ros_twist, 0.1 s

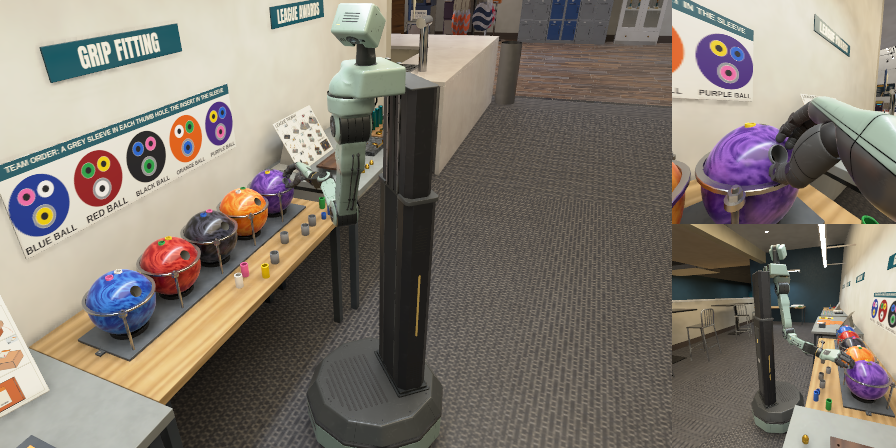R 173 -702 189, 60 -53 -60, -16 -81 56, 37, tips 19 25 149, 31 82 151, 8 82 150, -13 51 68. Base. Camera 552 1426 1100, -24 -85 -48, -96 29 -4

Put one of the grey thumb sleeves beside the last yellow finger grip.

twist: {linear: {x: -0.006, y: 0.005, z: 0.009}, angular: {x: 0.00, y: 0.00, z: 0.00}}
gripper: {position: 0.043}
thumb: {thumb_x: -0.001, thumb_y: 0.015, thumb_z: 0.000}
index: {index_x: 0.000, index_y: 0.017, index_z: -0.005}
middle: {middle_x: 0.000, middle_y: 0.000, middle_z: 0.000}
ring: {ring_x: 0.000, ring_y: -0.007, ring_z: 0.036}
cmd_vel: {linear: {x: 0.000, y: 0.000}, angular: {z: 0.00}}
